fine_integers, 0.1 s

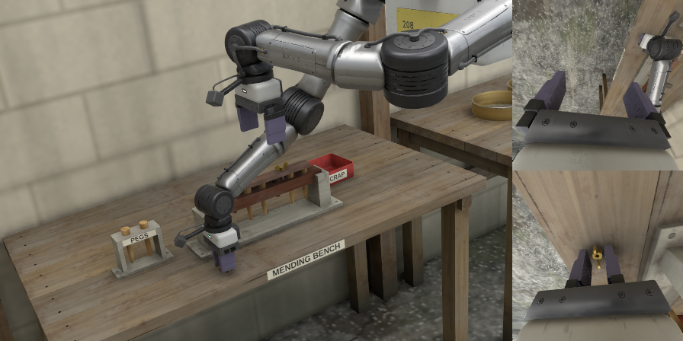R 551 -249 25, 0 0 -100, 0 -100 0, 24. L 527 -1 437, 0 0 -100, 0 -100 0, 94. Base. Camera 1082 1049 862, -41 -82 -39, -86 49 -13
55055,-24873,2451,-31406,46,19,2417,52745,-61,43739,31408,-4,-6,9400,0,0,0

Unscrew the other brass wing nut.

55019,-24921,3257,-31400,657,19,2417,52727,-81,43725,31407,-6,-8,9400,1,0,0
